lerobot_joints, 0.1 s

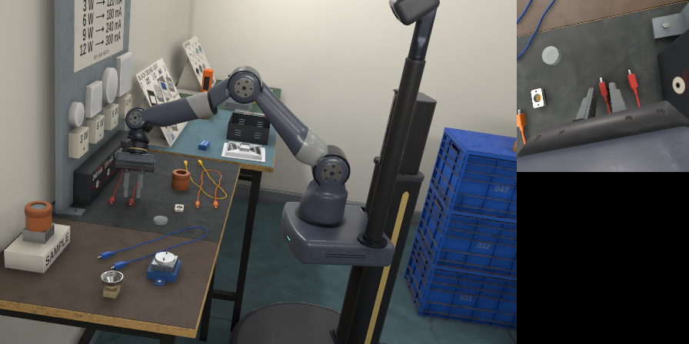R joints 10 58 54 31 74 -107, 652 7 28, 3 50 -87, 100 -6 0, 26. Torso joints 403. Base. Camera 595 1465 704, -19 -91 -36, -98 16 13
{"j1.pos": 10.2, "j2.pos": 58.1, "j3.pos": 54.0, "j4.pos": 31.2, "j5.pos": 74.2, "j6.pos": -107.4, "grip.pos": 23, "t1.pos": 402.9, "forward.pos": 0.0, "left.pos": 0.0, "turn_left.pos": 0.0}

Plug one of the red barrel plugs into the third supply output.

{"j1.pos": 10.3, "j2.pos": 58.5, "j3.pos": 54.3, "j4.pos": 31.3, "j5.pos": 73.6, "j6.pos": -107.8, "grip.pos": 23, "t1.pos": 402.9, "forward.pos": 0.1, "left.pos": -0.1, "turn_left.pos": 0.0}
